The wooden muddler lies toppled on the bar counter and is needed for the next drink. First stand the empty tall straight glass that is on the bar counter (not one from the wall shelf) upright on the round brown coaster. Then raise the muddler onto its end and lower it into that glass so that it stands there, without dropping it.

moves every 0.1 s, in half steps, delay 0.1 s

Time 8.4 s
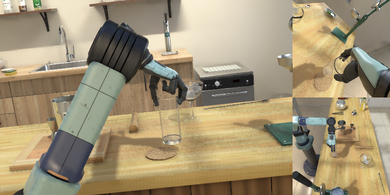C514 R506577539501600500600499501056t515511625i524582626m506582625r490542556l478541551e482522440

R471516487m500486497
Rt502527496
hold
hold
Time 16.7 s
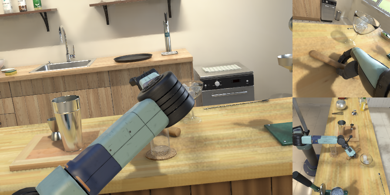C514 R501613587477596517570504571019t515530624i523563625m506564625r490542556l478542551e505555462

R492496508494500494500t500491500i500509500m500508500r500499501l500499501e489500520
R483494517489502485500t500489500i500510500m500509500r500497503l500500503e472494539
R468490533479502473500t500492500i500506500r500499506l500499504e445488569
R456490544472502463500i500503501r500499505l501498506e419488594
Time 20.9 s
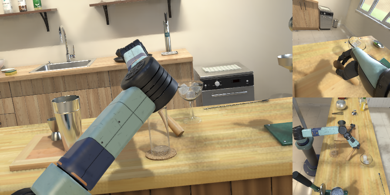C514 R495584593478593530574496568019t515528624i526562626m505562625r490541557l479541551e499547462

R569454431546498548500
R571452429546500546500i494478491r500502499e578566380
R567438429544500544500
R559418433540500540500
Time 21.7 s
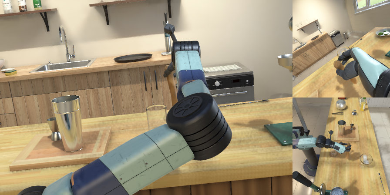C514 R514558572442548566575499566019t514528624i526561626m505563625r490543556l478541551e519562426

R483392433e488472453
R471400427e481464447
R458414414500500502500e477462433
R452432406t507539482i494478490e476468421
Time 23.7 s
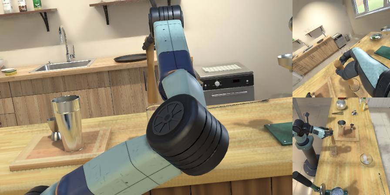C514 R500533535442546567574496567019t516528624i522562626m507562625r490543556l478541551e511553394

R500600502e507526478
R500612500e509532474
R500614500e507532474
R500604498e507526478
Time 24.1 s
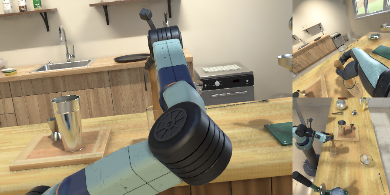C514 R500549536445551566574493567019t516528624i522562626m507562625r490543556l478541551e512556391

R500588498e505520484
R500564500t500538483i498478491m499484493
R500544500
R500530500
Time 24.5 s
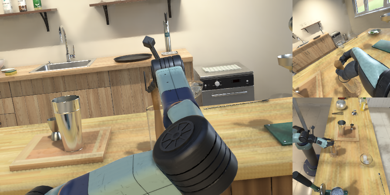C514 R500565535445551566574493567019t516528624i522562626m507562625r490543556l478541551e513561388

R500524500
R500516500
hold
hold
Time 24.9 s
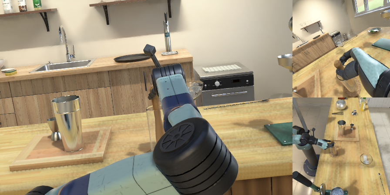C514 R500569535445551566574493567019t515529624i521562626m507562625r490543556l478541551e512561387

hold
Rt500520494i500488496m499492497
R500508500t500499500i500499500m500500501
Rt500498500i499502500m500502500
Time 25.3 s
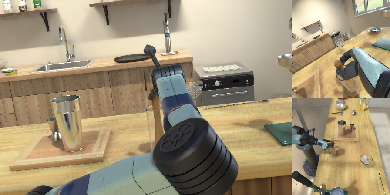C514 R500569535445551566574493567018t515529624i521562626m507562625r490543556l478541551e512561387

Rt500496500i499504500m500504500
Rt500492499i500511499m500510499r500499502l500499501
R500498500t500480499i501524498m500524499r500497503l500498505
R504482494t500480500i502522500m500523500r500498506l500499504
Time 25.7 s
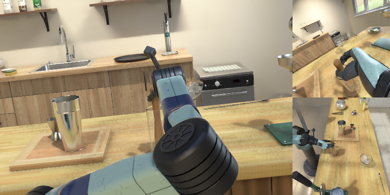C514 R500570535445551566574493567029t515523624i521568626m507567625r490543556l478541551e512561387

R511462486i502514500m499515500r500499504
R523438473t500495500l501499504e503516486
R532424463t500499500r500500502l501499504e503522484
R540416452l501499504e503524480
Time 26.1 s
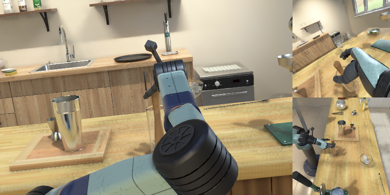C514 R501565533445551566574493567070t515504624i523589625m506589625r490540562l478540556e512562386

R545418446r500500502e501520480
R540434452r500500502l500500501
R530452463i501500500r500500502
R517474479r500500502
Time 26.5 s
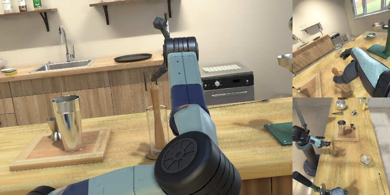C514 R509551524445551566574493567071t515504624i523590625m506590625r490540564l479539560e512565382

R508488490
hold
hold
hold
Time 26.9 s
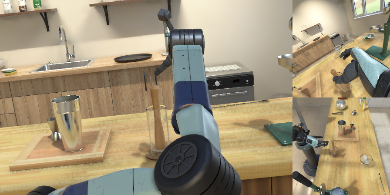C514 R511548522445551566574493567071t515504624i524590625m506590625r490540566l479539560e512566381

hold
hold
hold
hold
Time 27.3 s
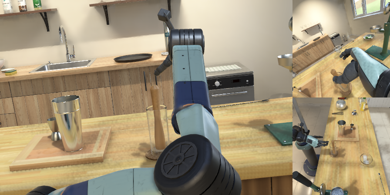C514 R511548522445551566574493567071t515504624i524590625m506590625r490540566l479539560e512566381

hold
hold
hold
hold
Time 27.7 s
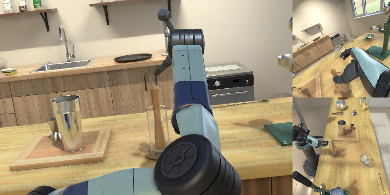C514 R511548522445551566574493567071t515504624i524590625m506590625r490540566l479539560e512566381

done
